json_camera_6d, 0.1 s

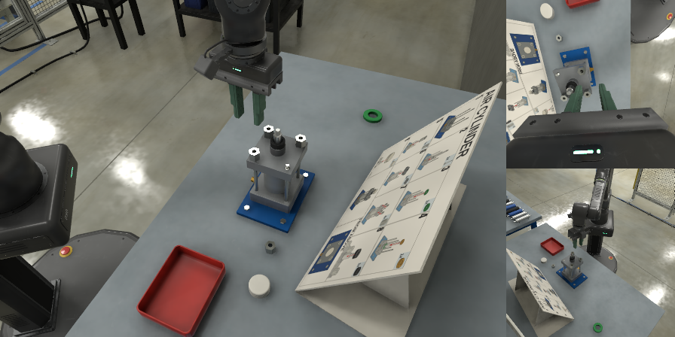R -8 -99 657, 4 66 75, -85 -37 37, 31. Base. Camera 660, -4 -65 -76
{"arm": {"position": [-0.008, -0.099, 0.657], "rotation": [-0.519, 0.657, -0.547, -0.854, -0.367, 0.369], "gripper": 0.031}, "base": [0.000, 0.000, 0.000]}

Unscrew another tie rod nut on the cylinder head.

{"arm": {"position": [0.018, -0.101, 0.691], "rotation": [-0.746, 0.524, -0.412, -0.665, -0.548, 0.508], "gripper": 0.031}, "base": [0.000, 0.000, 0.000]}
